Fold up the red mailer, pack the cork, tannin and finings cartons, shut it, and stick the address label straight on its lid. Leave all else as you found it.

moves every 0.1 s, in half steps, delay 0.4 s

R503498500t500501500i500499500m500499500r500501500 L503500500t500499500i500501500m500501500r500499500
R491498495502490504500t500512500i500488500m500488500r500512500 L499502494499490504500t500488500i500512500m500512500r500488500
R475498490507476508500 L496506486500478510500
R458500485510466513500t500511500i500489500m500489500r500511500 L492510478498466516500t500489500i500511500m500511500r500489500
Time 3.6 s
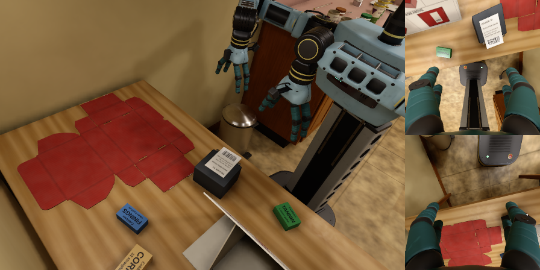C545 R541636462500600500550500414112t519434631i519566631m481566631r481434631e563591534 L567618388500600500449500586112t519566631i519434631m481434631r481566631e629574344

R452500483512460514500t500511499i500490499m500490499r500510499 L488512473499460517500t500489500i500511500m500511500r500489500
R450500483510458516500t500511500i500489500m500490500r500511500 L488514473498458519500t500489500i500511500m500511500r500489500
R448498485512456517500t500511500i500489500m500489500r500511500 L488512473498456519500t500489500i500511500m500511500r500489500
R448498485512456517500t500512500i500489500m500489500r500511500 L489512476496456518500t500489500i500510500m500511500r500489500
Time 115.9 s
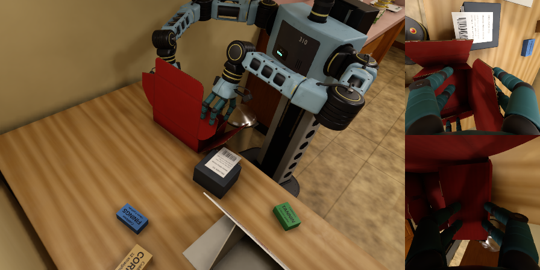C545 R488667472521595478432531566039t518473631i519528631m481524631r481473631e511606551 L526645417478595478435469431063t519540631i519461631m481461631r481540631e596598380

L522508497491542498500r500507500e534496489
Rm500513502 L516508505491544498500
L515510507491544498500
Rm500514502 L515510507491544498500m500499500
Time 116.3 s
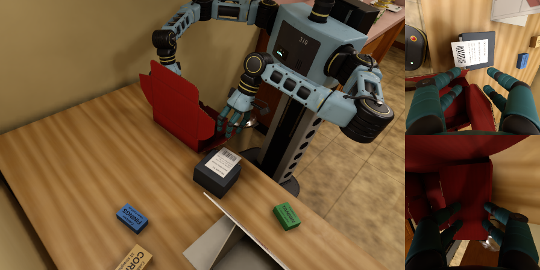C545 R488667471521595478432531566039t518473631i519528631m481526631r481474631e511606551 L538646404477595477432468434055t519537631i519466631m481466631r481535631e613599371

L515510507492544497500
L514510508492544497500
Rm500514503 L514510508491544498500
L514510508493544499500
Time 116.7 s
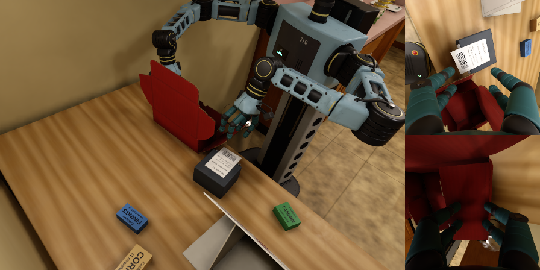C545 R488667471521595478432531566039t518473631i519528631m481526631r481473631e511606551 L541647404472594479419465453061t519539631i519462631m481462631r481539631e617599370

Rm500515503 L515508507493544499500
L515508507493544499500
L515510507491544498500
L514510508491544498500
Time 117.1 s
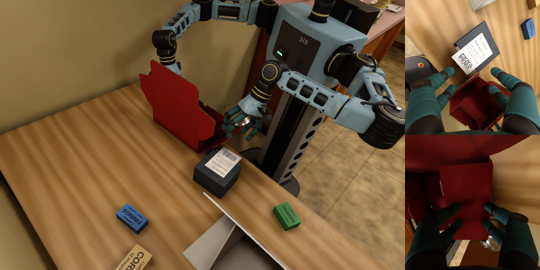C545 R488667471521595478432531567039t518473631i519528631m481526631r481473631e511606551 L544649405468593482409465479061t519539631i519462631m481461631r481539631e621600369

L514510508491544498500
Rm500516503 L514508508493544499500
L515508507493544499500
L514508508493544499500
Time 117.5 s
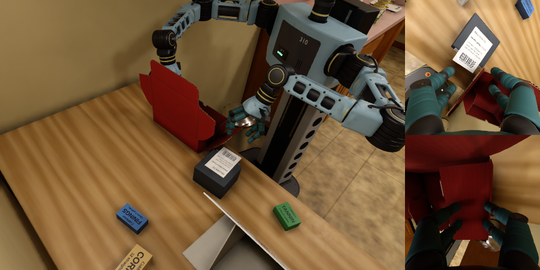C545 R488667471521595478432531567039t518473631i519528631m481526631r481473631e511606551 L546651407464592487407465506061t519539631i519462631m481461631r481539631e626601368

L515510507491544498500
Rm500516502 L515512507491544498500
L518514504493542499500
L525522497496536502500
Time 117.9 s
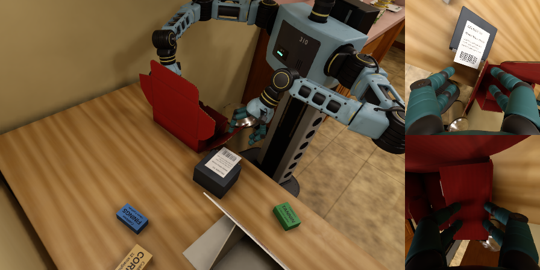C545 R488667471521595478432531567039t518473631i519528631m481526631r481473631e511606551 L549652408462592492412466532061t519539631i519462631m481461631r481539631e631602367

L540538485502522507500
L540552481508510509500
L521562493510502510500
Rm500517503 L493558512510500510500
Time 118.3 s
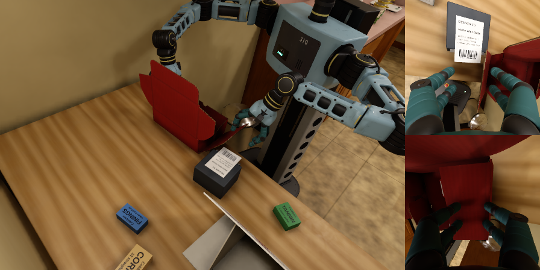C545 R488667471521595478432531567039t518473631i519528631m481527631r481473631e511606551 L552654409461592497423469556061t519539631i519462631m481461631r481539631e635602367

L475546526507500508500
L464524533e455506493
L462498536e441498494
L459478536498500499500
